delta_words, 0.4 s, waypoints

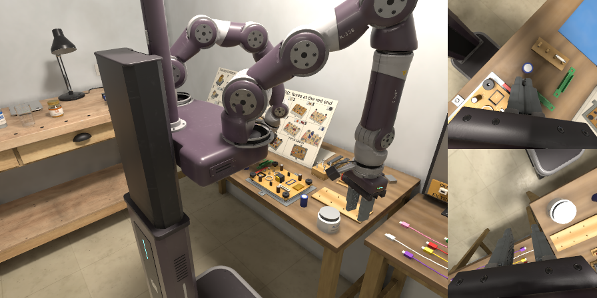R 323 522 602, 0 100 1, -33 -1 95, 33. L 96 585 1062, -41 90 15, 35 0 94, 5. Base. Camera 678, -2 47 88, 100 5 0

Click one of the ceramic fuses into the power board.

R right 0 L right 42 down 15 near 38 cw 29 close 4 B500500500
